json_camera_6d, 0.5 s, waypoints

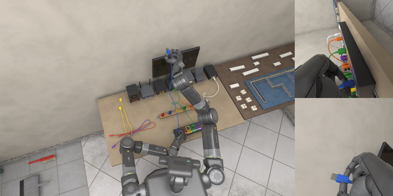R 112 -263 1117, -69 -58 43, 72 -59 37, 2, tips 18 37 106, 18 63 107, 6 45 62, -10 43 56, -22 41 51. L 234 248 1460, -16 -53 83, -95 32 2, 1, tips 14 -36 123, 16 -59 126, 7 -45 63, -10 -43 56, -22 -41 51. Base. Camera 1461, -4 -48 -88
{"right": {"position": [0.112, -0.263, 1.117], "rotation": [-0.036, -0.567, -0.823, 0.718, -0.587, 0.373], "gripper": 0.002, "thumb": [0.018, 0.037, 0.106], "index": [0.018, 0.063, 0.107], "middle": [0.006, 0.045, 0.062], "ring": [-0.010, 0.043, 0.056], "little": [-0.022, 0.041, 0.051]}, "left": {"position": [0.234, 0.248, 1.460], "rotation": [0.273, 0.783, 0.558, -0.948, 0.319, 0.017], "gripper": 0.001, "thumb": [0.014, -0.036, 0.123], "index": [0.016, -0.059, 0.126], "middle": [0.007, -0.045, 0.063], "ring": [-0.010, -0.043, 0.056], "little": [-0.022, -0.041, 0.051]}, "base": [0.000, 0.000, 0.000]}

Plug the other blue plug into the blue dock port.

{"right": {"position": [0.113, -0.263, 1.119], "rotation": [-0.027, -0.562, -0.827, 0.726, -0.580, 0.370], "gripper": 0.001, "thumb": [0.018, 0.046, 0.101], "index": [0.020, 0.052, 0.102], "middle": [0.006, 0.045, 0.062], "ring": [-0.010, 0.043, 0.056], "little": [-0.021, 0.041, 0.052]}, "left": {"position": [0.233, 0.250, 1.463], "rotation": [0.274, 0.786, 0.554, -0.947, 0.320, 0.014], "gripper": 0.000, "thumb": [0.026, -0.072, 0.104], "index": [0.025, -0.018, 0.101], "middle": [0.007, -0.045, 0.063], "ring": [-0.011, -0.042, 0.056], "little": [-0.021, -0.041, 0.051]}, "base": [0.000, 0.000, 0.000]}
